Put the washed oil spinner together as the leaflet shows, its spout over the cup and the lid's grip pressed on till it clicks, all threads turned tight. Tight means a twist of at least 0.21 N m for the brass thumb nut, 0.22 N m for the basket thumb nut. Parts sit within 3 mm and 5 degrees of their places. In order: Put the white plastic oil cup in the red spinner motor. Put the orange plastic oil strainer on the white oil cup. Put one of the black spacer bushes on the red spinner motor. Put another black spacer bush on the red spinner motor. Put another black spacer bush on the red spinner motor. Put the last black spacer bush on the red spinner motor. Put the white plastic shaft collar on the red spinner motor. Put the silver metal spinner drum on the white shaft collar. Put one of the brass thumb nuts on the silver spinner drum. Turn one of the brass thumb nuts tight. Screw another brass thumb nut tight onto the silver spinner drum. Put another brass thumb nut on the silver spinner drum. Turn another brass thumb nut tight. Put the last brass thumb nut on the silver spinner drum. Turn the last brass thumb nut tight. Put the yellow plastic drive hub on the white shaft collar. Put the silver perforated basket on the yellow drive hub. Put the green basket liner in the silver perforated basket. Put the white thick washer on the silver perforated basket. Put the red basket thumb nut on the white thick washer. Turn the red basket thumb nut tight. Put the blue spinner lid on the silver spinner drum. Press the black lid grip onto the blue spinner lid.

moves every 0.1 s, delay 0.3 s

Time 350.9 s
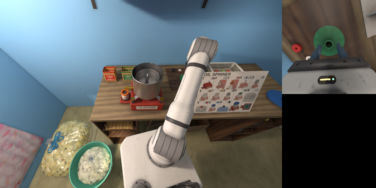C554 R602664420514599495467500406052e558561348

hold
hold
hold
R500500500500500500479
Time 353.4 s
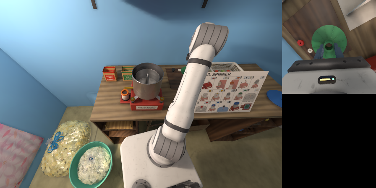C554 R593637411514599494457500410035e550544336

R473464474499506500500
R471466473499506500500
R469467472500506500500
R467470472500506501500
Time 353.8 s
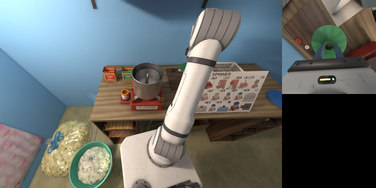C554 R582620401513599493449500414035e542531323

R465473471499506501500
R464477471499506500500
R462480471500506500500
R459484471500506501500
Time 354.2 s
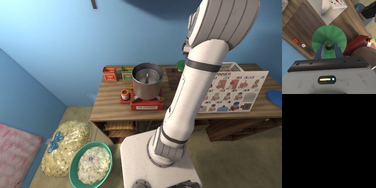C554 R569606389512599492442500419035e533523309

R457486472500506501500
R456488475499506501500
R454490478499506501500
R451492483500506500500
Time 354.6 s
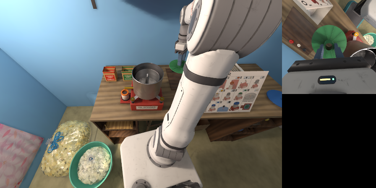C554 R552597376512599490435500424035e526517294

R449494488500506500500
R448497494500506501500
R448502500500506501500
R451510504
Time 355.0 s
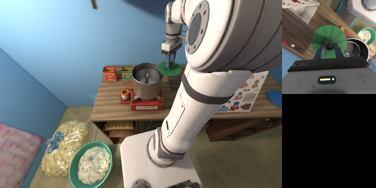C554 R532593367511599489428500430035e522516282

R456519504
R473526503
R490528502
R499519501
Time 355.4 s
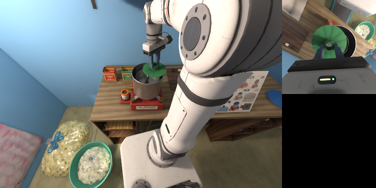C554 R511594366510599488423500436035e520516283

R500507501500500501500
R500500500
hold
hold
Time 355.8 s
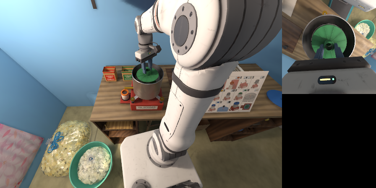C554 R504604366510599488423500436035e518516287

hold
hold
R500505501
R501509501499500499500
R501510501
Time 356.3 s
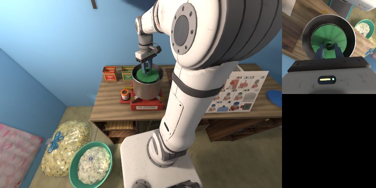C554 R504604367509599488423499436035e518516287

R500509501
R500510500
R500513500
R500519500
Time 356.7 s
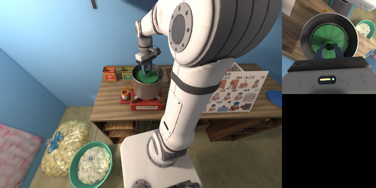C554 R504608367510599487423499436035e518517289

R500523500
R500528500
R500530500
R500526500
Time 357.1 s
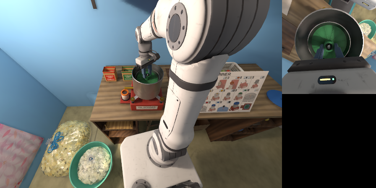C554 R504615367510599487423499436035e517517291

R500519500
R500509500
hold
hold
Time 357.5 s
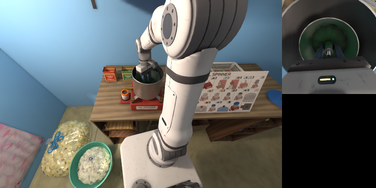C554 R504626367510599487423499436035e516518297

R500501500500500500515
hold
hold
hold
hold
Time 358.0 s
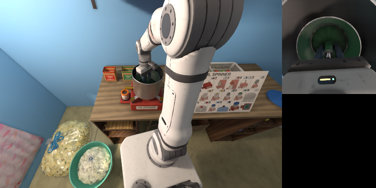C554 R504628367510599487423499436035e515519298

hold
R500489500
R500470500
R500454500
R500447499
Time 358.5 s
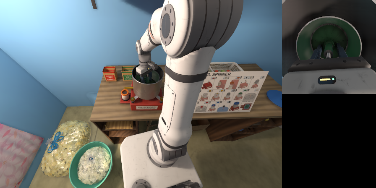C554 R504628367510599487423499436050e515519298

R494452494500498500500
R484461486500495500500
R473474477500491500500
R465489470500489500500
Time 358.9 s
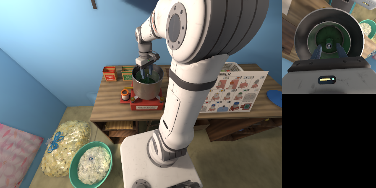C554 R504611367510599487423500436050e517517291

R461500466500488500500
R459503465500488500500
R459505465499488500500
R459507466499488501500
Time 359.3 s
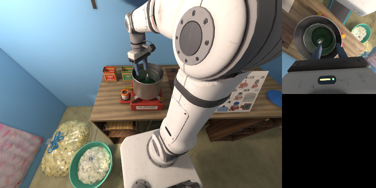C554 R493599358511599489431500428050e518515281

R461514468499488501500
R465525471500489501500
R473537479500489501500
R484547487499488500500
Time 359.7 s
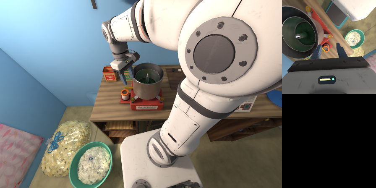C554 R476601343514599491445500416050e519515276

R493548494499489500500
R497541499500491501500
R499527500500494501500
R500512500
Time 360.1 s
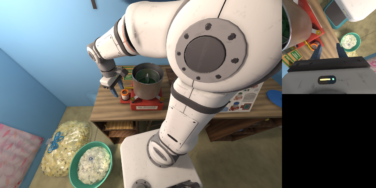C554 R464615334515599494461500408050e515516279

hold
hold
hold
B496500494
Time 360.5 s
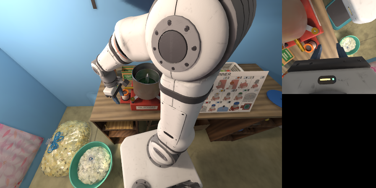C554 R464628333515599495470500405050e510516283

B489500485
B481501471
R501499498 B473501456
R501500500 B465501442
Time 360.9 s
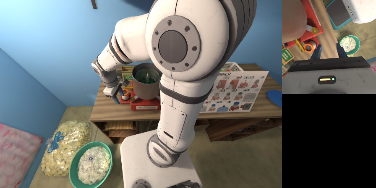C554 R464628333515599494469499405050e510516283

R501500500 B458502430
B453502419
R501500500 B449503408
B446504400
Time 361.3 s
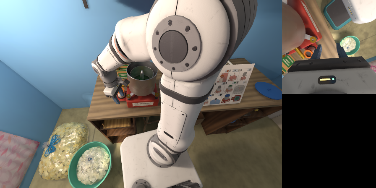C554 R464628333515599494469499405050e510516283

B444506395
B445505391
B446506390
B445511394
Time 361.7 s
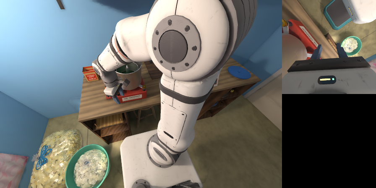C554 R464628334515599494469499405050e510516283

B449509405
B455506417
B457509429
B464509445
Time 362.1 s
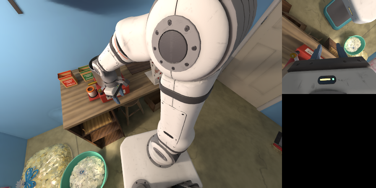C554 R464628334515599494469499405050e510516284

R497500497 B474505462
B481507476
R498500499 B488509495
R496499496
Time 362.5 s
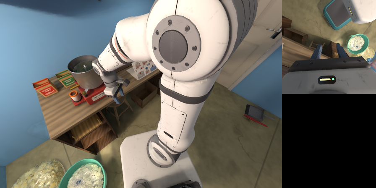C553 R465627335515599495469500405050e511516286

R501500503
hold
hold
hold
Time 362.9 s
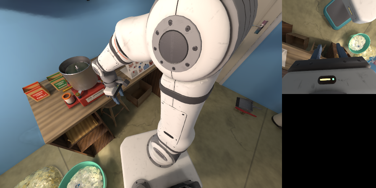C554 R464628334515599495469500405050e510516284

hold
hold
hold
hold
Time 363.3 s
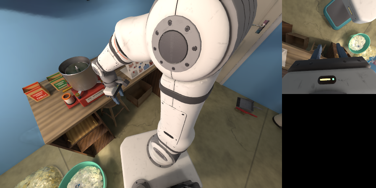C554 R464628334515599495469500405050e510516283

hold
B501500498
B507500489
B516500474
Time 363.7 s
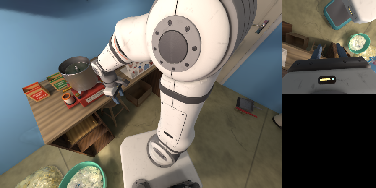C554 R464628333515599495469500405050e510516283

B525499452
R501500502 B534497427
B541496409
R501500502 B545495399
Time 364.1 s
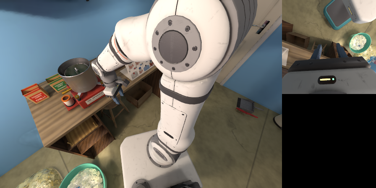C554 R464628334515599495469500405050e510516282

B546493392
R500500500500501500500 B545492391
B541490399
B533490413
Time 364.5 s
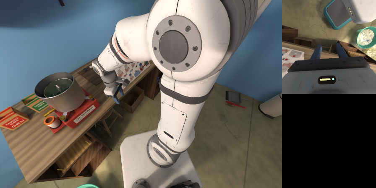C554 R464628334515599495469500405050e510516281

B526487440
R501500499500499500500 B517484476
hold
R498499496
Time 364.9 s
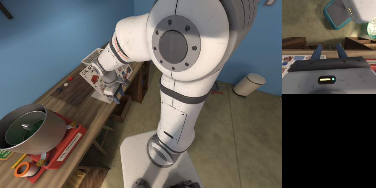C554 R464628334515599494468499405050e510516282

R500499497
hold
hold
hold
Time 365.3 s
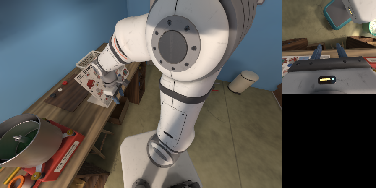C554 R464627334515599495469500405050e510516284

hold
hold
hold
hold
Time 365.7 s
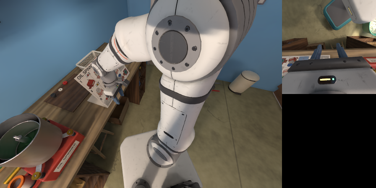C554 R464628333515599495469499405050e510516284

B501500502
B507500510
B514500523
B522501540
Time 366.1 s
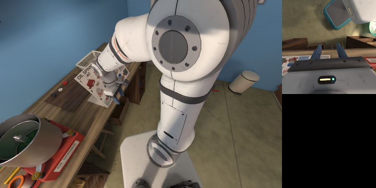C554 R464628333515599495469500405050e510516283

R499500500 B530502562
B537504581
B544506596
R499500500 B549507606
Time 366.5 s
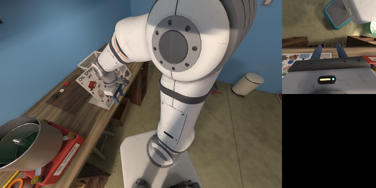C554 R464628333515599495469500405050e510516282

B553509613
R499501500500499500500 B554509614
B553511613
B551514603
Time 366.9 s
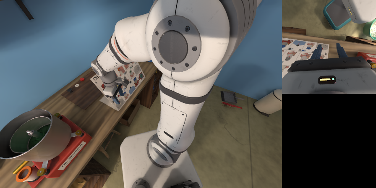C554 R463628333515599495469500405050e511516281

B547515587
R498501501 B537512571
B530515549
R500500500500501500500 B522519524
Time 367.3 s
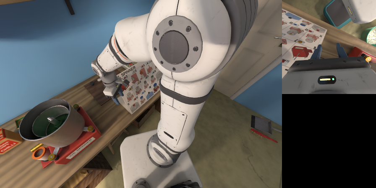C554 R464628333515599495470499405050e512516280

B513518513
R503498499 B504519501
hold
hold
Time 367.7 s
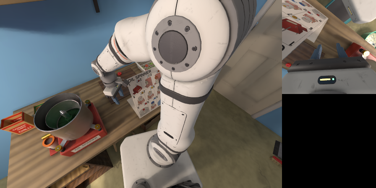C554 R464628333516599494469499405050e511516282

hold
hold
hold
hold
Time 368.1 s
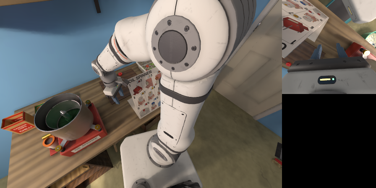C554 R464628333515599494469499405050e510516283

hold
R490506514500499501500 B500500500
R479513529501498502500
R472518540500498502500
R471517539501497502500
